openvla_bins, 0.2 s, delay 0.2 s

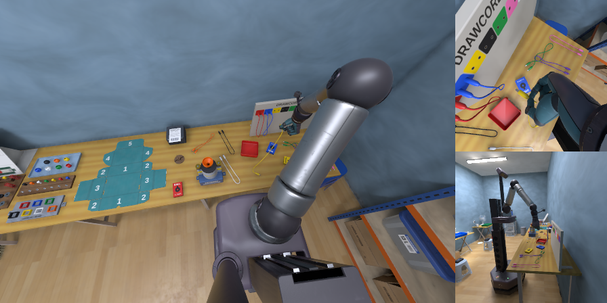R 303 -123 861, -60 31 74, 80 18 57, 0, tips 18 40 107, 19 51 108, 7 46 62, -10 43 56, -23 42 50. Base. Camera 902, 0 -51 -86

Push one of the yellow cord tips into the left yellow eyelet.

126 110 140 142 122 124 0 128 128 128 128 128 128 128 128 128 128 128 128 128 128 128 128 128 128
